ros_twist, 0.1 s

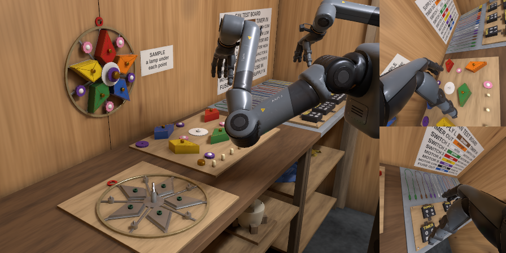R 605 55 283, 0 0 -100, 100 0 0, 96, tips 17 -13 122, 29 106 123, 6 107 125, -18 107 121. L 419 439 269, 0 0 -100, -100 0 0, 96, tips 17 13 122, 29 -106 123, 6 -107 125, -18 -107 121. Base. Camera -858 761 586, 92 -13 -36, -14 -99 0

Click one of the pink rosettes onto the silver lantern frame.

right_twist: {linear: {x: 0.001, y: -0.001, z: -0.004}, angular: {x: 0.00, y: 0.00, z: 0.00}}
right_gripper: {position: 0.096}
right_thumb: {thumb_x: 0.000, thumb_y: 0.000, thumb_z: 0.000}
right_index: {index_x: 0.000, index_y: 0.000, index_z: 0.000}
right_middle: {middle_x: 0.000, middle_y: 0.000, middle_z: 0.000}
right_ring: {ring_x: 0.000, ring_y: 0.000, ring_z: 0.000}
left_twist: {linear: {x: 0.000, y: 0.000, z: 0.000}, angular: {x: 0.00, y: 0.00, z: 0.00}}
left_gripper: {position: 0.096}
left_thumb: {thumb_x: 0.000, thumb_y: 0.000, thumb_z: 0.000}
left_index: {index_x: 0.000, index_y: 0.000, index_z: 0.000}
left_middle: {middle_x: 0.000, middle_y: 0.000, middle_z: 0.000}
left_ring: {ring_x: 0.000, ring_y: 0.000, ring_z: 0.000}
cmd_vel: {linear: {x: 0.129, y: 0.002}, angular: {z: 0.42}}
